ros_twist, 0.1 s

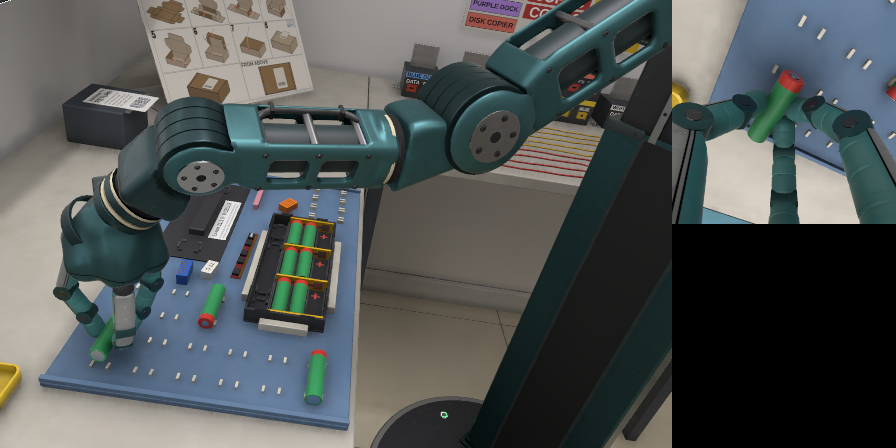R 640 -238 866, 4 -4 -100, -73 68 -5, 12, tips 0 -23 154, 9 5 153, -9 5 153. Base. Camera 769 194 1296, -59 -60 -54, -77 62 14

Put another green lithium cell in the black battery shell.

twist: {linear: {x: -0.171, y: 0.039, z: 0.065}, angular: {x: -0.01, y: 0.07, z: 0.01}}
gripper: {position: 0.000}
thumb: {thumb_x: 0.000, thumb_y: 0.000, thumb_z: 0.000}
index: {index_x: 0.000, index_y: 0.000, index_z: 0.000}
middle: {middle_x: 0.000, middle_y: 0.000, middle_z: 0.000}
cmd_vel: {linear: {x: 0.000, y: 0.000}, angular: {z: 0.00}}
